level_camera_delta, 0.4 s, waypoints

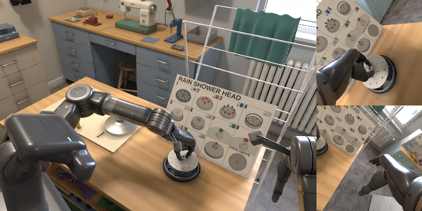R 331 494 372, 0 100 0, 55 0 84, 96, tips 15 -12 123, 21 106 124, 4 106 125, -13 107 122, -28 104 102. L 121 682 614, 0 100 0, -92 0 -40, 5, tips 16 -33 124, 16 -61 125, 7 -45 63, -10 -43 56, -22 -42 51. Base. Camera 748, 2 58 81, 100 -3 0

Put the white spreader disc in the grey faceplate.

R500500500500500500500 L499506500500501499495t500497499i500504499m500501502r500501502l501501502 B500500500
